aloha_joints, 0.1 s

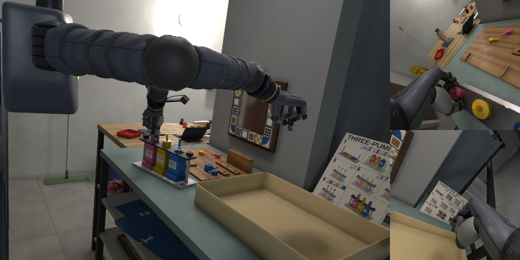R joints 91 62 -94 96 41 -41 59, 688 -332 296, 43 1 -90, 90 -1 43, 0, tips 21 44 80, 18 47 124, 6 44 75, -10 40 66, -22 39 60. L joints 93 19 -113 111 77 -105 169, 436 124 137, 0 0 -100, -24 -97 0, 39, tips 15 -19 125, 24 -74 126, 6 -73 125, -10 -40 66, -21 -39 60. Torso joints 790. Base. Camera 58 -1026 456, 42 88 -22, 91 -40 12
[1.619, 0.330, -1.972, 1.934, 1.349, -1.831, 2.954, 0.41, 0.015, -0.019, 0.125, 0.024, -0.074, 0.126, 0.006, -0.073, 0.125, -0.010, -0.040, 0.066, -0.021, -0.039, 0.060, 1.590, 1.079, -1.635, 1.681, 0.713, -0.717, 1.038, 0.00, 0.021, 0.044, 0.080, 0.018, 0.047, 0.124, 0.006, 0.044, 0.075, -0.010, 0.040, 0.066, -0.022, 0.039, 0.060, 0.790, 0.000, 0.000, 0.000]

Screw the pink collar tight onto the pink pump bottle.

[1.622, 0.333, -1.972, 1.942, 1.346, -1.832, 2.951, 0.33, 0.015, -0.025, 0.125, 0.024, -0.068, 0.126, 0.007, -0.068, 0.125, -0.010, -0.040, 0.066, -0.021, -0.039, 0.059, 1.591, 1.080, -1.635, 1.683, 0.712, -0.717, 1.039, 0.00, 0.021, 0.044, 0.080, 0.018, 0.048, 0.125, 0.006, 0.044, 0.075, -0.010, 0.040, 0.066, -0.023, 0.038, 0.060, 0.790, 0.000, 0.000, 0.000]
